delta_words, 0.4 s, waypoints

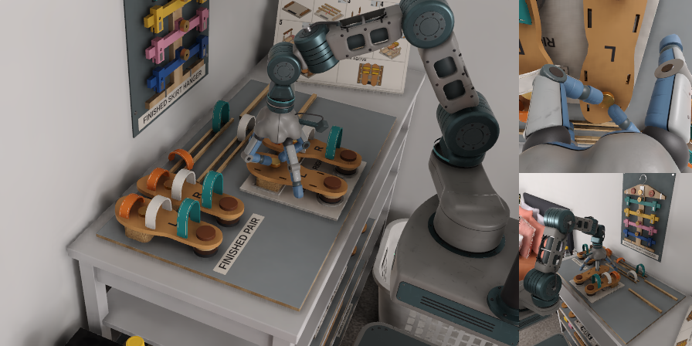R 86 819 1150, 0 100 0, -89 0 -45, 18, tips 0 -18 127, 111 0 149, 0 19 127, -111 0 149. Base. Camera 876, 4 59 81, 100 -6 0

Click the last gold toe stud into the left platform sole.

R down 7 close 2t500501499i500500500m500498499r501500500 B500500500
